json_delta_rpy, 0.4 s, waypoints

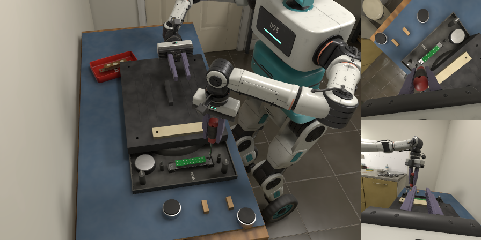R 489 -30 226, 27 96 -6, 96 -27 0, 32. L 499 214 169, 0 -1 -100, 65 -76 0, 32. Base. Camera 901 807 1020, -30 -61 -74, -90 43 1

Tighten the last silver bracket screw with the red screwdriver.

{"right": {"position": {"x": 0.1, "y": -0.5, "z": 0.2}}, "left": {"position": {"x": -0.6, "y": 0.5, "z": -6.2}, "rotation": {"roll": 0.4, "pitch": 0.2, "yaw": 28.4}, "grip": 0.14}, "base": {"forward": 0.0, "left": -0.1, "turn_left": 0.0}}
